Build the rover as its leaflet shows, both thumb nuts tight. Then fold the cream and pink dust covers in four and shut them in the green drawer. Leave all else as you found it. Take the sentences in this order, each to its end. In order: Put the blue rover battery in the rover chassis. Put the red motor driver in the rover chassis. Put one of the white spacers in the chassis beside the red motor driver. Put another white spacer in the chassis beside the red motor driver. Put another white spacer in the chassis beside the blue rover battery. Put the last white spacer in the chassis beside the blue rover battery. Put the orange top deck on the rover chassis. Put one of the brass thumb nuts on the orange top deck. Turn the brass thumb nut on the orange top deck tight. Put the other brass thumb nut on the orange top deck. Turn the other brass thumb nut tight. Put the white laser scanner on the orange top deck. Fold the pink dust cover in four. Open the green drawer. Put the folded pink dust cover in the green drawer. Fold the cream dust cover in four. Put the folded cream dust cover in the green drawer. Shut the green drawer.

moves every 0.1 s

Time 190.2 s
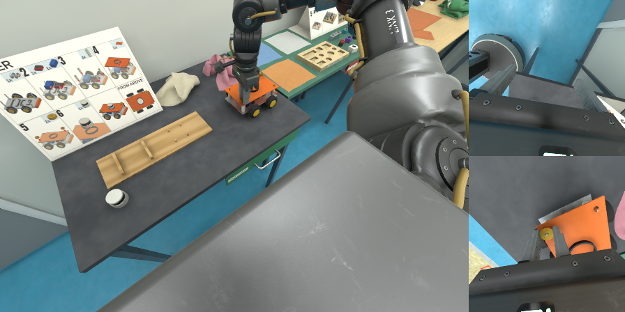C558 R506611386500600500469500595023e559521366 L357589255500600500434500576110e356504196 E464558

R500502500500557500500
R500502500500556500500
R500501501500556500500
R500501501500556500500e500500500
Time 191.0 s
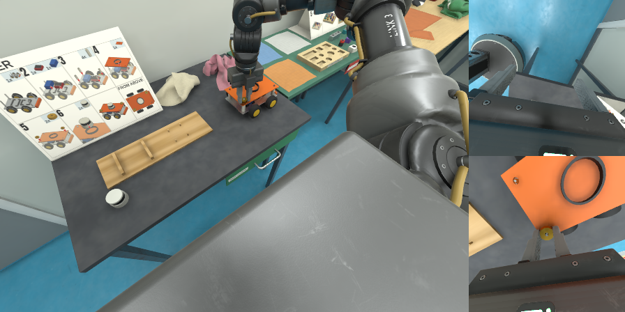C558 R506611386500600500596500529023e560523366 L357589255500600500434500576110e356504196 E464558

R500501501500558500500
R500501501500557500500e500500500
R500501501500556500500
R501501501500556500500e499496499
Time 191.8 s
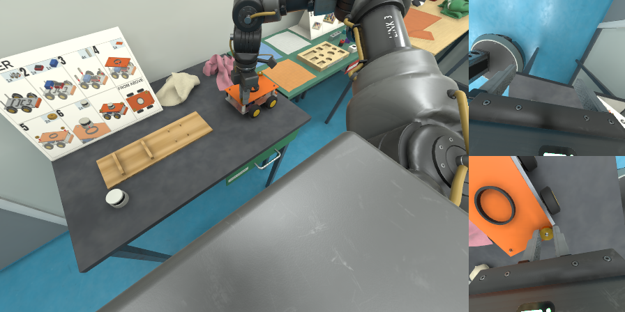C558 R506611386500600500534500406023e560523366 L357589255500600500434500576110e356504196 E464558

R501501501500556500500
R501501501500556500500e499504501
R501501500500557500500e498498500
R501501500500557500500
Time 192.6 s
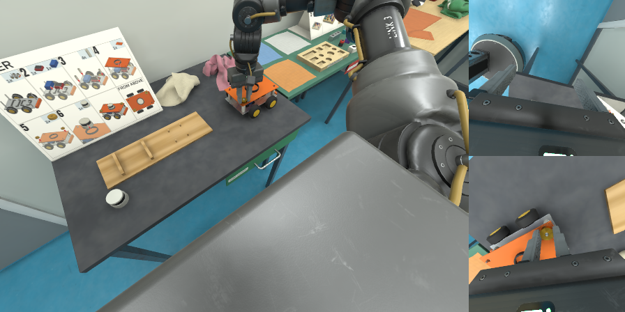C558 R505612386500600500405500468023e560524367 L357589255500600500434500576110e356504196 E464558

R501501500500503500500
hold
hold
R501501500500499500513
hold
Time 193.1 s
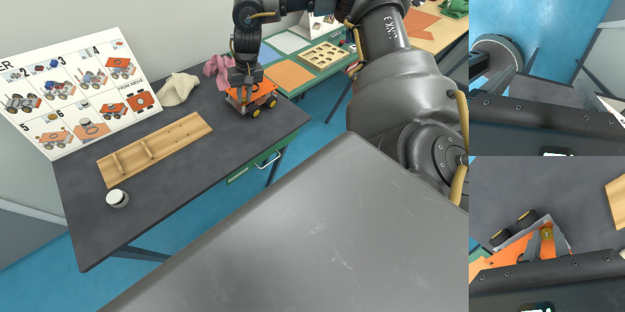C558 R506612386500600500405500470023e560524367 L357589255500600500434500576110e356504196 E464558

hold
hold
hold
hold
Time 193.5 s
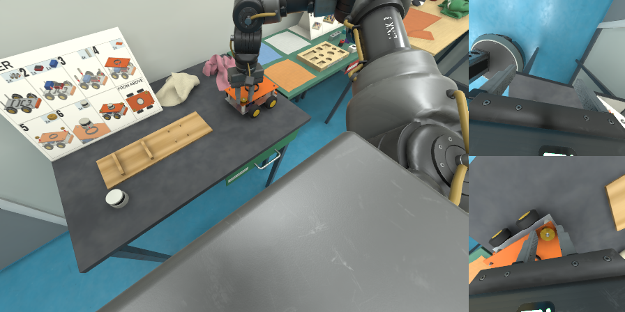C558 R506612386500600500405500470036e560525366 L357589255500600500434500576110e355504196 E464558

R499499500500496500500
R500499500500489500500
R500499500500475500500
R500500500500459500500
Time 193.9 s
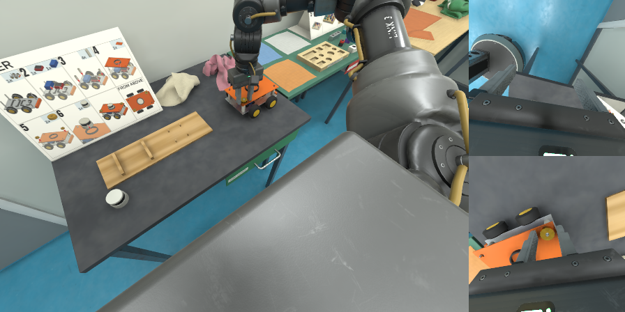C558 R506612386500600500415500447036e560524366 L357589255500600500434500576110e356504196 E464558

R500500500500448500500e495493499
R500500500500444500500
R500499500500444500500
R500500499500445500500e497492498
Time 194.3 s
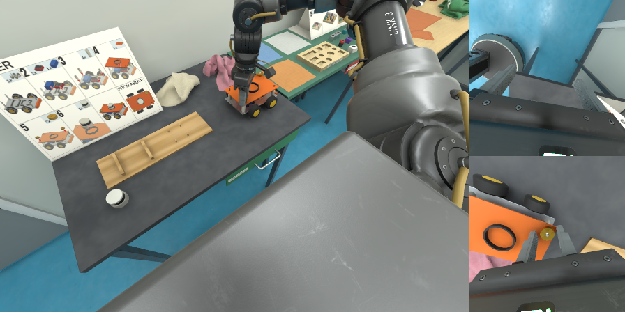C558 R506612386500600500478500402036e560522366 L357589255500600500434500576110e356504196 E464558

R500500500500444500500
R500499500500444500500
R500499500500444500500
R500500500500444500500
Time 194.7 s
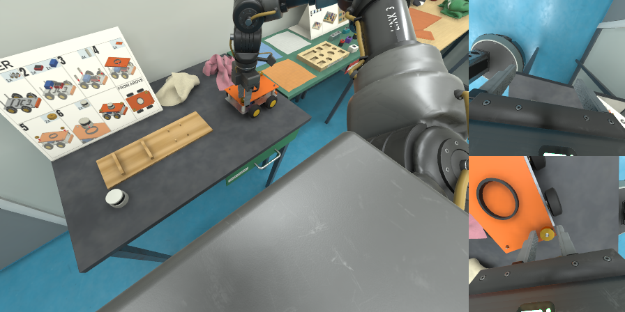C558 R506611386500600500546500411036e559519365 L357589255500600500434500576110e356504196 E464558

R500500500500444500500e500499500
R500500500500444500500
R500500500500444500500e500503501
R500500500500443500500
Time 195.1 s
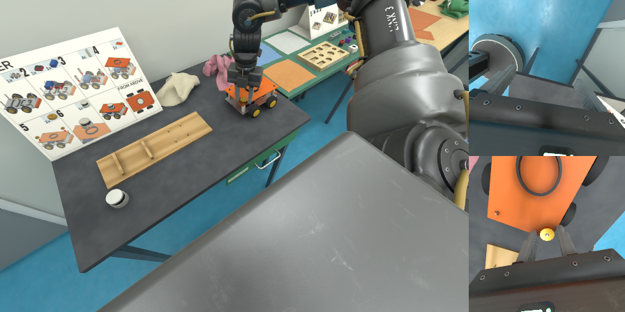C558 R506612386500600500598500482036e558519365 L357589255500600500434500576110e356504196 E464558

R501500500500445500500
R500499500500445500500
R500500499500444500500e502501500
R500500499500443500500
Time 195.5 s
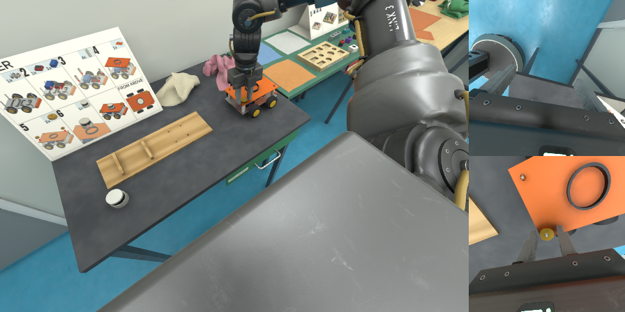C558 R506611386500600500582500558036e558518365 L357589255500600500434500576110e356504196 E464558

R501501500500444500500
R500500500500444500500e502501500
R500500500500444500500
R500500500500444500500
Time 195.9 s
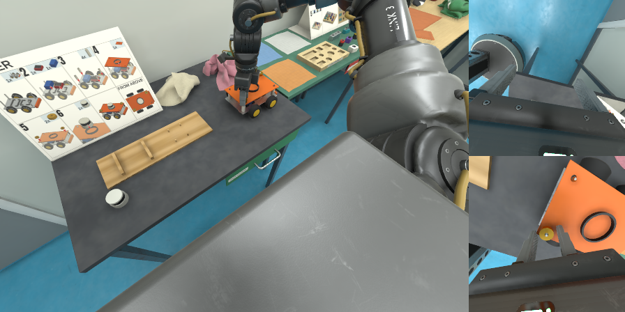C558 R506612386500600500525500597036e558518365 L357589255500600500434500576110e356504196 E464558

R500499500499443500500e500503501
R500499500499444500500
R500500500500445500500
R500500500500445500500
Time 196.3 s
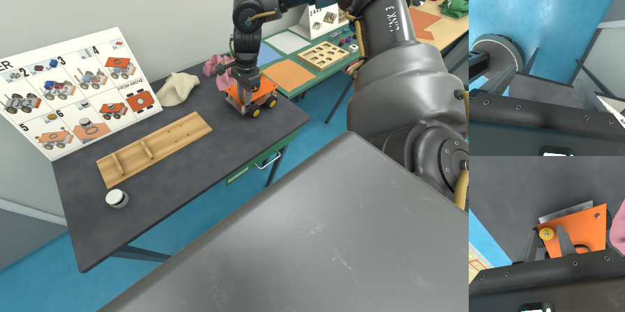C558 R506612386500600500448500585036e558518365 L357589255500600500434500576110e356504196 E464558

R500500500500444500500e500500500
R500500500500443500500
R500500500500456500500
R500500500500478500500
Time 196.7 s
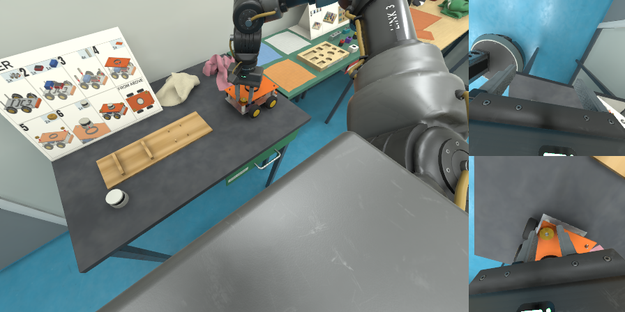C558 R506612386500600500403500524036e558518365 L357589255500600500434500576110e355504196 E464558

hold
hold
R500500500500500500464
hold
hold
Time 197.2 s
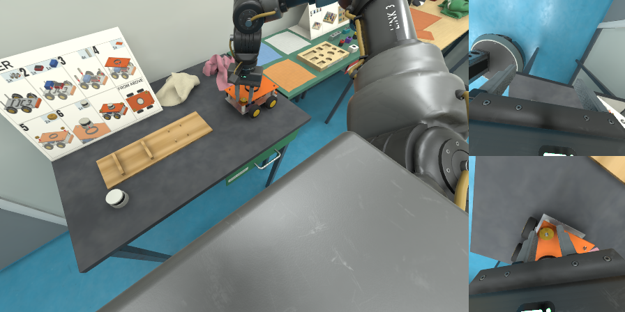C558 R506612386500600500402500521031e558518365 L357589255500600500434500576110e356504196 E464558

hold
hold
hold
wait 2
R500501500500508500500
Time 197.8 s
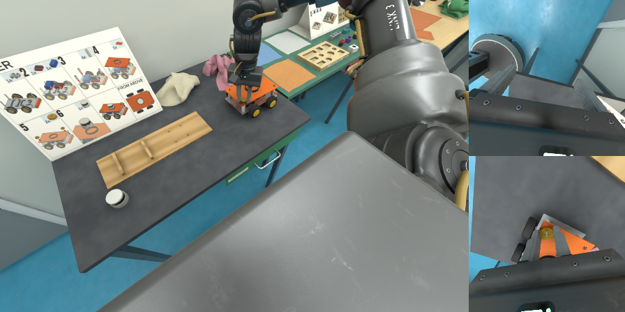C558 R506612386500600500403500522025e558518365 L357589255500600500434500576110e356504196 E464558

R500501500500518500500
R500502500500533500500
R500502500500546500500
R500502500500553500500
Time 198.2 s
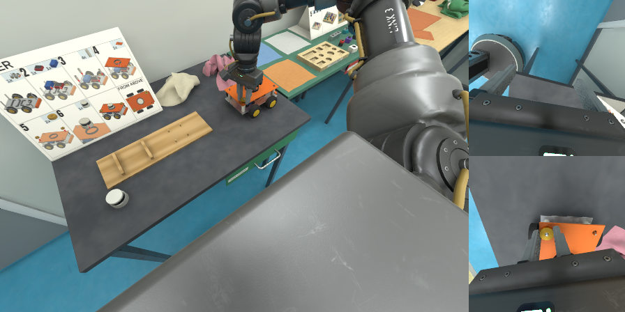C558 R506612386500600500426500567025e558520366 L357589255500600500434500576110e355504196 E464558

R500502500500555500500
R500501500500556500500e502505501
R500501500500555500500
R500501500500555500500
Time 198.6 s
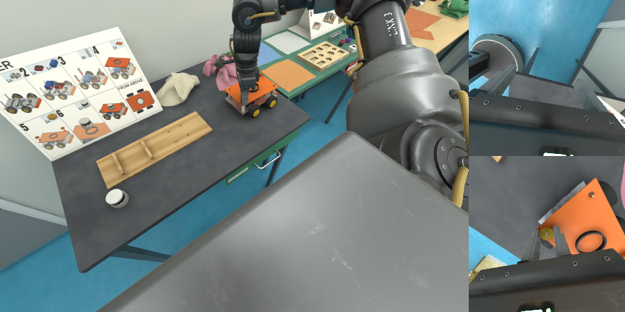C558 R506612386500600500496500600025e559522366 L357589255500600500434500576110e356504196 E464558

R500501500500554500500
R500501501500554500500e500499500
R500501501501552500500
R500501501501533500500
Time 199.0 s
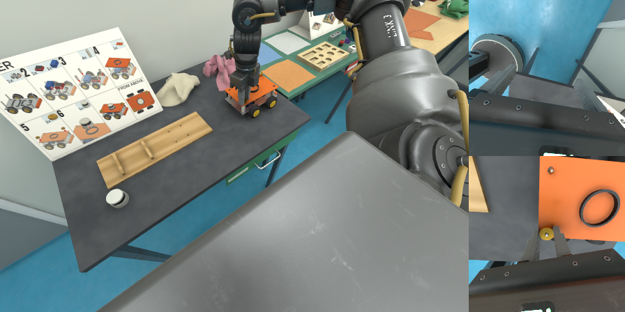C558 R506612386500600500564500577025e560523367 L357589255500600500434500576110e356504196 E464558

R500501501500513500500
hold
hold
R500501501501516500500e499500500
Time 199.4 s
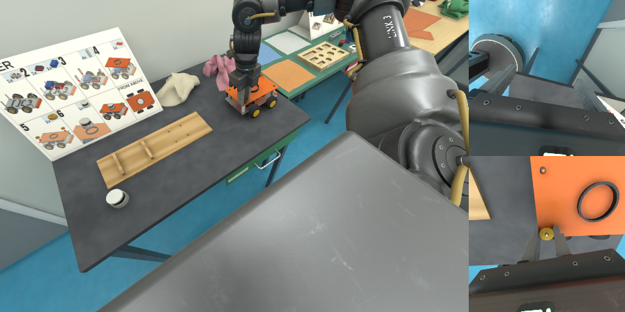C558 R506612386500600500569500572025e560524367 L357589255500600500434500576110e355504196 E464558

R500501501501530500500
R500501501500524500500
R500501501500510500500
hold
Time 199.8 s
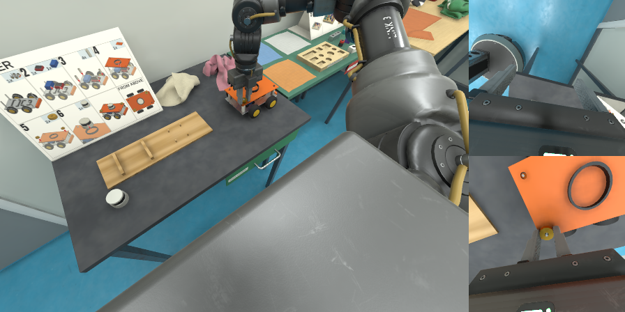C558 R506612386500600500586500551025e560524367 L357589255500600500434500576110e356504196 E464558

hold
R500501501500516500500e500496499
R500501501501530500500e497494499
R500501501501524500500
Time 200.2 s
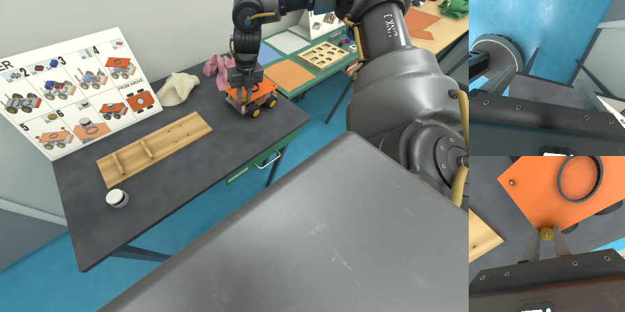C558 R506612386500600500596500528025e560523366 L357589255500600500434500576110e356504196 E464558

R500501501500510500500
hold
hold
R500501501500516500500
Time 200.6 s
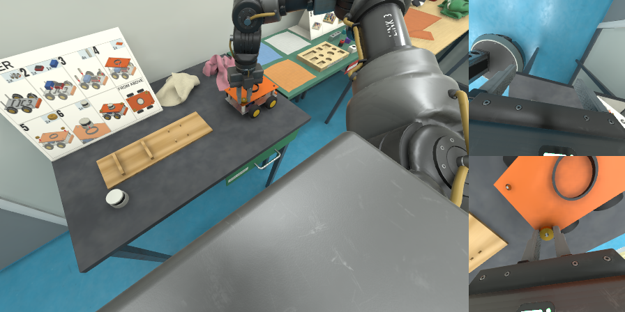C558 R505612386500600500598500522024e560523366 L357589255500600500434500576110e356504196 E464558

R500501501500530500500
R501501500500525500500
hold
hold
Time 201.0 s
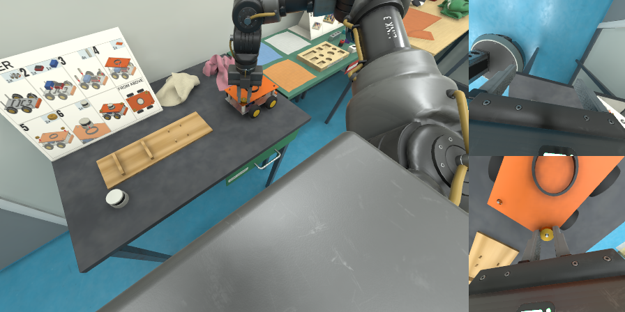C558 R506612386500600500600500494023e560524366 L357589255500600500434500576110e356504196 E464558

hold
R500501500500517500500e499499500
R500501500500530500500e500496499
R500501500500524500500
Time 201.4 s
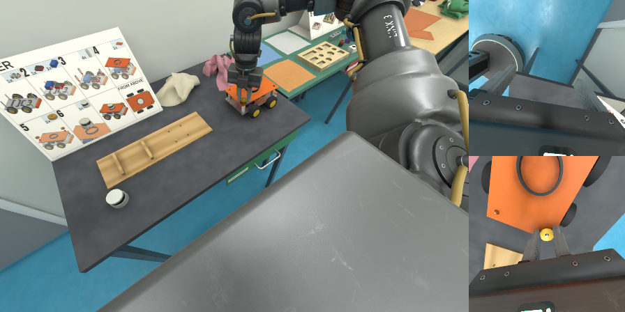C558 R505612386500600500595500470023e560523366 L357589255500600500434500576110e355504196 E464558

R500501500500511500500
hold
hold
R500501500500517500500
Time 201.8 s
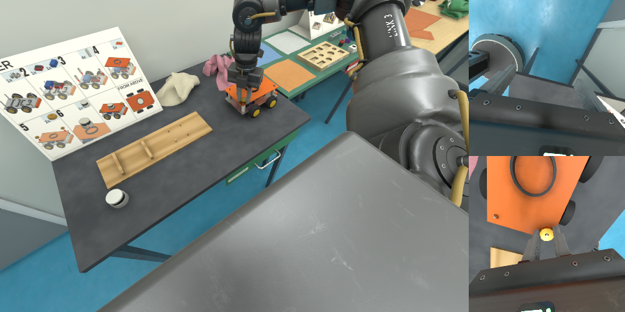C558 R506612386500600500593500463023e560523366 L357589255500600500434500576110e356504196 E464558

R500501500500531500500
R500501500500525500500
hold
hold
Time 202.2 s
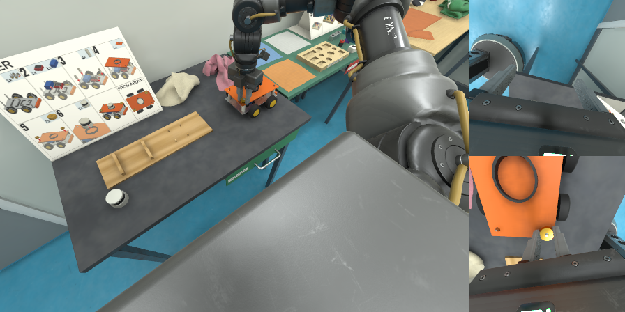C558 R505612386500600500580500441023e560524367 L357589255500600500434500576110e356504196 E464558

hold
R501501500500509500500e498495499
R501501500500514500500e497490498
R501501501500512500500
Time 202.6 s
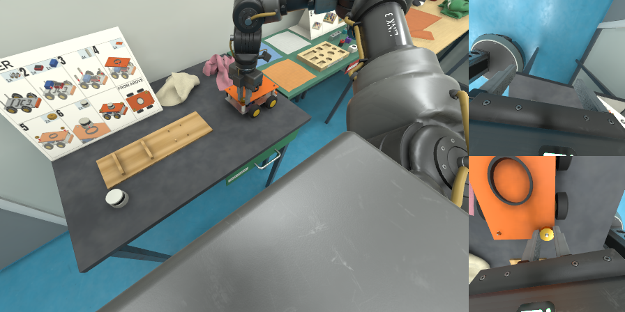C558 R506612386500600501574501432024e560522366 L357589255500600500434500576110e356504196 E464558

hold
hold
R500501500500508500500
R500501500500513500500
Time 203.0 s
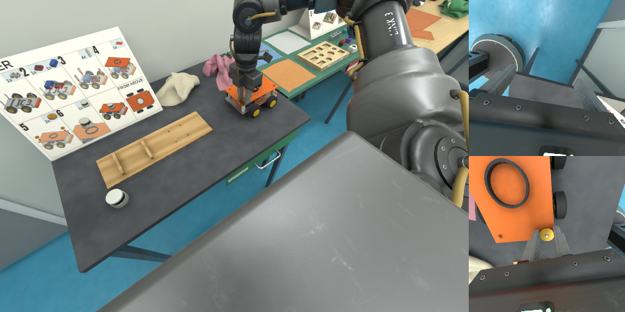C558 R506612386500600500568500427025e560522366 L357589255500600500434500576110e356504196 E464558

R500501500500511500500
hold
hold
R500500500500502500517
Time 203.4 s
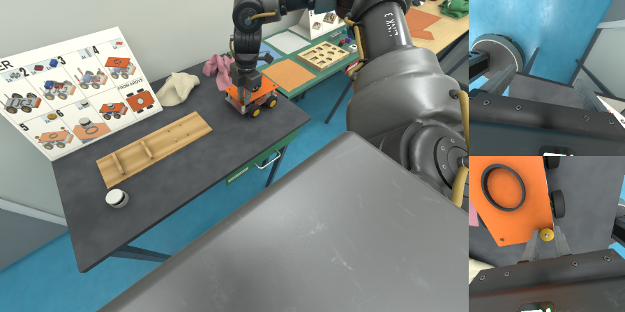C558 R506612386500600500563500423025e560522366 L357589255500600500434500576110e356504196 E464558

hold
hold
R500500500
hold
hold
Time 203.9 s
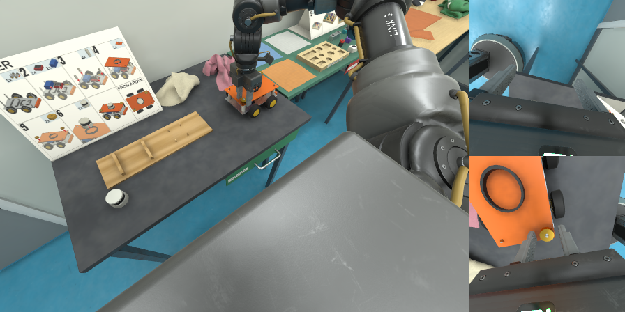C558 R506612386500600500562500422042e560523366 L357589255500600500434500576110e356504196 E464558

R500492500500500500508
R499483499500500500512
R495476495e498483496
R489475489499500500504e492478495
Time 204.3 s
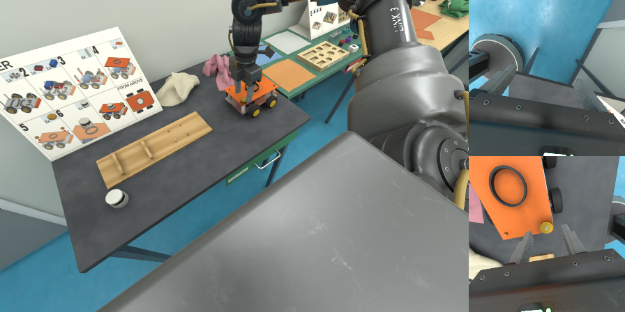C558 R504605384500600500562500422058e560519365 L357589255500600500434500576110e355504196 E464558

R480482480e486481496
R472493472499500501504e481490499
R467499468e477494500
R466501467499500501504
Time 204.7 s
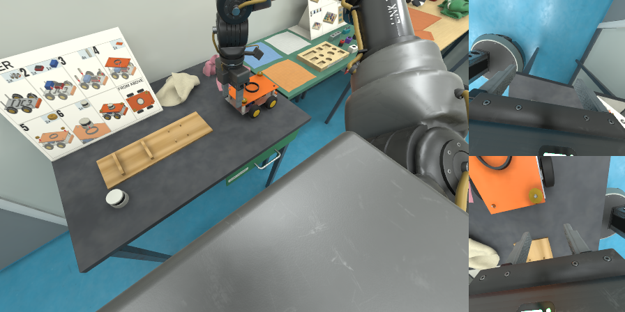C558 R493602373499600499562500422066e552514364 L357589255500600500434500576110e356504196 E464558

R465501466498500502500
R466501466498500502505
R467501466
R466501466499500501504
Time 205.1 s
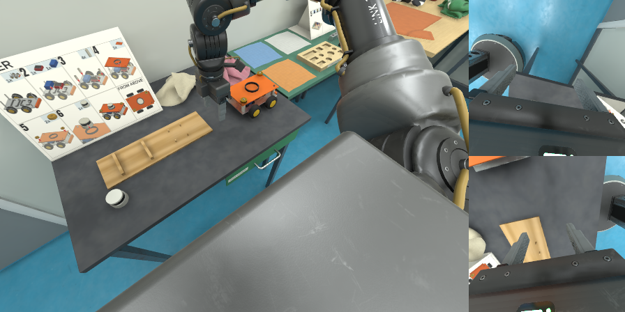C558 R479602359497600498562500421075e540514364 L357589255500600500434500576110e355504196 E464558

R465501467499500502500e466498495
R466501466
R467501467499501502500
R466502467498501502500
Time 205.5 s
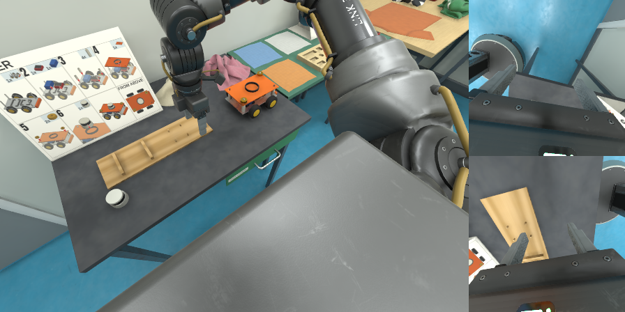C558 R466603347495600497561500421075e526513362 L357589255500600500434500576110e356504196 E464558

R465504468498500502500
R465505468e463503489
R465506469499500502500e464503487
R465506468498500502500
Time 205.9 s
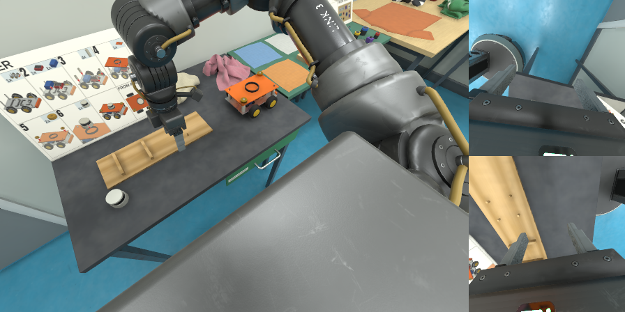C558 R450605332493600495561500421075e511515357 L357589255500600500434500576110e356504196 E464558

R465506468498500502500
R465505469499501502500
R465506469499501502500
R465506468499500502500
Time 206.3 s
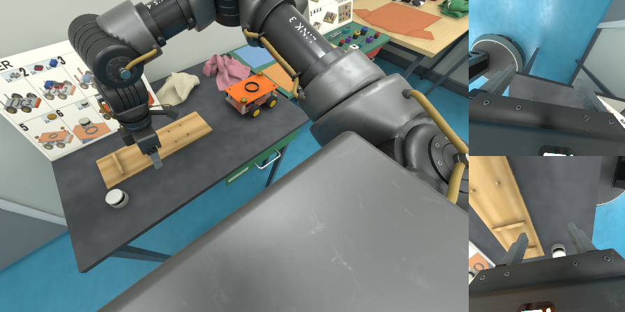C558 R435607319491599493561500420075e496518350 L357589255500600500434500576110e356504196 E464558

R465506468499500502500e466507477
R464506468499500502500e468506476
R465506468498500502500e469506474
R465506468498501502500
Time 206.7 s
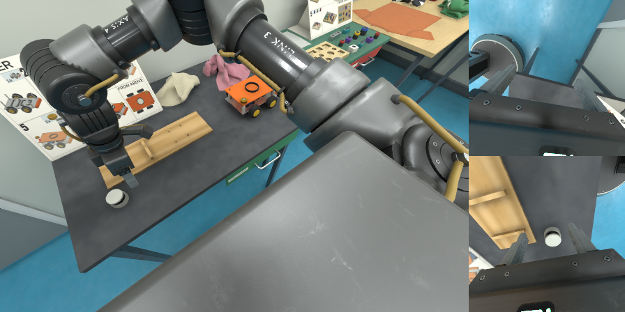C558 R421610306489599490560499420075e482521340 L357589255500600500434500576110e356504196 E464558

R468510471499501502500
R472514475500500502500
R480517483
R488515491500500501500
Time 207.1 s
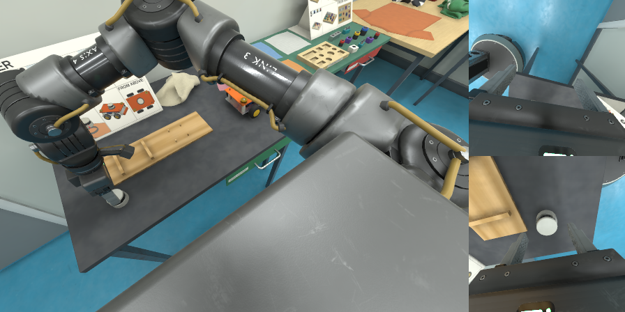C558 R410616297487599490560500420075e472527330 L357589255500600500434500576110e356504196 E464558

R495509497
R499503499
hold
hold
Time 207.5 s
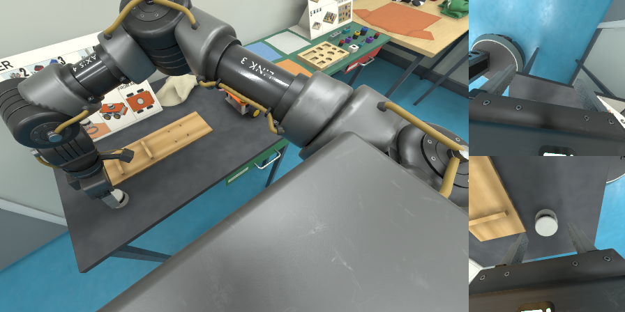C558 R409618296486599490560500420075e471529329 L357589255500600500434500576110e356504196 E464558

hold
R500503500500500500497
R500506500500500500495
R500512500
R499516500
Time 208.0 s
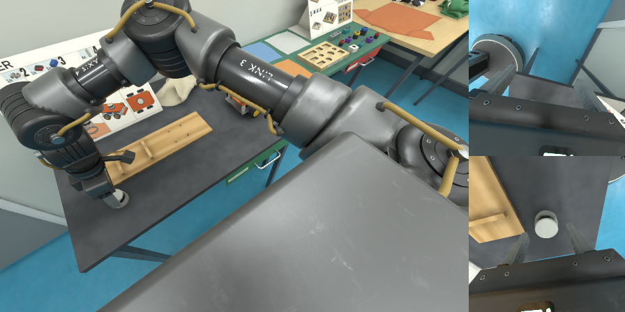C558 R409620296487599490560500420070e470531329 L357589255500600500434500576110e356504196 E464558

R498518499
R499517499
R500513499
R500509500
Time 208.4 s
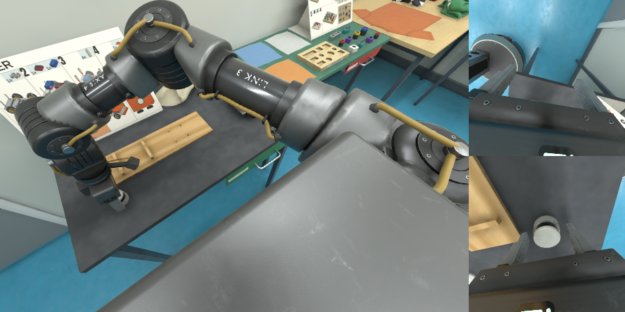C558 R409627295487599490560500420070e469536328 L357589255500600500434500576110e356504196 E464558

R500505500
hold
hold
hold
R500499500500500500460
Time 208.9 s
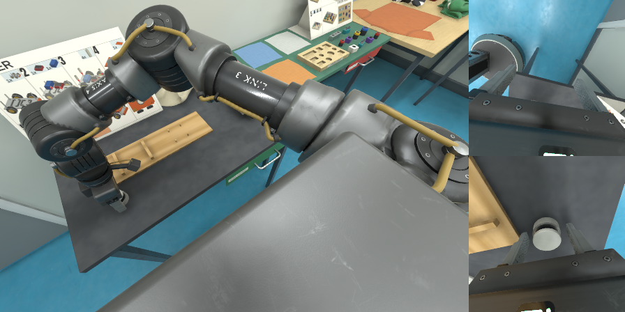C558 R409628295487599490560500420070e469537328 L357589255500600500434500576110e356504196 E464558

R500499501500500500460
R500500500500500500460
R500500500500500500460
R500500500500500500490
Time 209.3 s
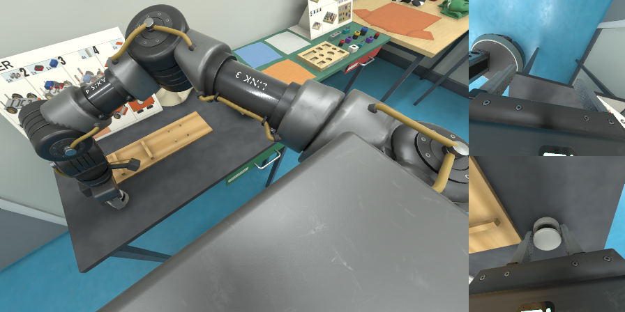C558 R409628296487599490560500420049e469537328 L357589255500600500434500576110e356504196 E464558

R500500500500500501490
R500500500500500501490
hold
hold
hold
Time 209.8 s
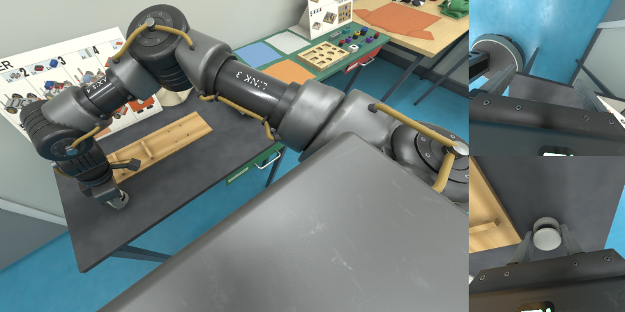C558 R409628296486598490560500420049e469537329 L357589255500600500434500576110e356504196 E464558

hold
R501493501
R503484502
R506472504e507477505
R509466507
